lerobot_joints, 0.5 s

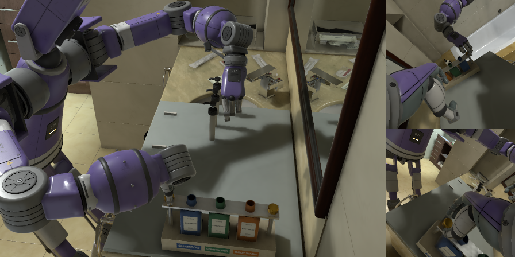R joints 116 36 -91 88 125 -76 -75, 469 -62 182, 0 0 -100, -53 85 0, 34, tips 15 22 124, 24 72 126, 6 71 125, -10 40 66. L joints 129 60 -92 95 118 -67 -37, 519 204 277, 0 1 -100, -35 94 1, 32, tips 16 -15 109, 16 -79 109, 6 -44 74, -10 -40 66. Torso joints 413. Base. Camera 826 -669 921, -34 72 -60, 90 43 0
{"right_j1.pos": 116.1, "right_j2.pos": 36.3, "right_j3.pos": -91.2, "right_j4.pos": 88.5, "right_j5.pos": 124.6, "right_j6.pos": -76.0, "right_j7.pos": -74.9, "right_grip.pos": 36, "right_thumb_x.pos": 15.2, "right_thumb_y.pos": 22.2, "right_thumb_z.pos": 124.1, "right_index_x.pos": 24.1, "right_index_y.pos": 71.7, "right_index_z.pos": 125.7, "right_middle_x.pos": 5.8, "right_middle_y.pos": 71.4, "right_middle_z.pos": 125.0, "right_ring_x.pos": -10.3, "right_ring_y.pos": 39.8, "right_ring_z.pos": 66.0, "left_j1.pos": 129.3, "left_j2.pos": 59.6, "left_j3.pos": -92.2, "left_j4.pos": 94.6, "left_j5.pos": 118.1, "left_j6.pos": -67.5, "left_j7.pos": -37.4, "left_grip.pos": 33, "left_thumb_x.pos": 15.8, "left_thumb_y.pos": -14.6, "left_thumb_z.pos": 108.6, "left_index_x.pos": 15.6, "left_index_y.pos": -79.4, "left_index_z.pos": 108.9, "left_middle_x.pos": 6.2, "left_middle_y.pos": -43.7, "left_middle_z.pos": 74.5, "left_ring_x.pos": -10.0, "left_ring_y.pos": -40.1, "left_ring_z.pos": 66.0, "t1.pos": 413.5, "forward.pos": 0.0, "left.pos": 0.0, "turn_left.pos": 0.0}

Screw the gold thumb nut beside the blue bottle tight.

{"right_j1.pos": 115.9, "right_j2.pos": 35.9, "right_j3.pos": -91.5, "right_j4.pos": 88.0, "right_j5.pos": 124.0, "right_j6.pos": -76.3, "right_j7.pos": -75.3, "right_grip.pos": 24, "right_thumb_x.pos": 15.3, "right_thumb_y.pos": 27.8, "right_thumb_z.pos": 124.1, "right_index_x.pos": 24.2, "right_index_y.pos": 64.0, "right_index_z.pos": 125.2, "right_middle_x.pos": 6.3, "right_middle_y.pos": 65.7, "right_middle_z.pos": 125.0, "right_ring_x.pos": -10.3, "right_ring_y.pos": 39.8, "right_ring_z.pos": 65.7, "left_j1.pos": 129.3, "left_j2.pos": 59.6, "left_j3.pos": -92.2, "left_j4.pos": 94.6, "left_j5.pos": 118.1, "left_j6.pos": -67.5, "left_j7.pos": -37.4, "left_grip.pos": 34, "left_thumb_x.pos": 15.7, "left_thumb_y.pos": -14.5, "left_thumb_z.pos": 108.7, "left_index_x.pos": 15.4, "left_index_y.pos": -79.3, "left_index_z.pos": 108.6, "left_middle_x.pos": 6.1, "left_middle_y.pos": -43.7, "left_middle_z.pos": 74.4, "left_ring_x.pos": -10.0, "left_ring_y.pos": -40.1, "left_ring_z.pos": 65.3, "t1.pos": 413.5, "forward.pos": 0.0, "left.pos": 0.0, "turn_left.pos": 0.0}
